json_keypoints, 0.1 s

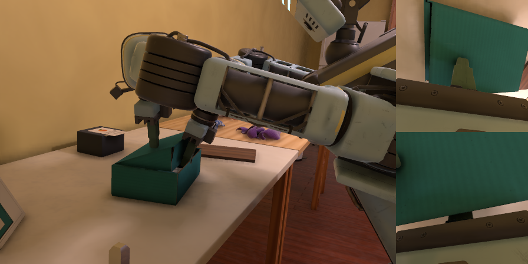R 495 -33 852, 31 1 -95, 6 -100 1, 0. L 559 32 911, 2 -25 -97, 7 -97 25, 0. Base. Camera 197 850 1135, 28 -94 -21, -95 -30 6
{"right": {"points": [457.7, -34.4, 966.2, 494.1, -23.1, 852.0, 495.3, -43.1, 852.1]}, "left": {"points": [556.2, 61.2, 1027.7, 559.8, 21.9, 913.9, 558.4, 41.2, 909.0]}, "base": [0.0, 0.0, 0.000]}

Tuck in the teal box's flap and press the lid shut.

{"right": {"points": [453.4, -34.8, 980.1, 490.1, -23.4, 866.0, 491.3, -43.4, 866.1]}, "left": {"points": [554.0, 61.8, 1019.8, 556.6, 22.5, 906.0, 555.2, 41.9, 901.0]}, "base": [-0.1, -0.1, 0.000]}
